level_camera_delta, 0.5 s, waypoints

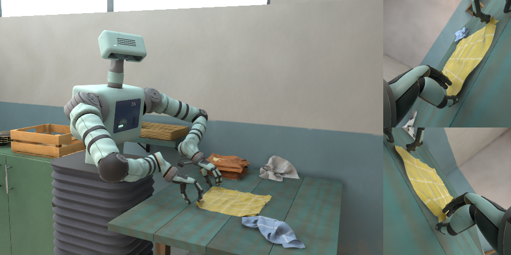R 22 498 1309, 31 94 -15, 94 -33 -9, 27, tips 13 19 105, 18 59 105, 3 59 105. L 111 496 1508, 33 94 -11, -71 32 63, 27, tips 13 -20 104, 18 -59 106, 3 -59 105. Base. Camera 1324, 0 16 99, 100 -3 0

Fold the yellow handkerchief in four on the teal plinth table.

R484483500514506527499t500500500i500500500m500500500 L490483513507495530499t500500500i500500500m500500500 B500500500
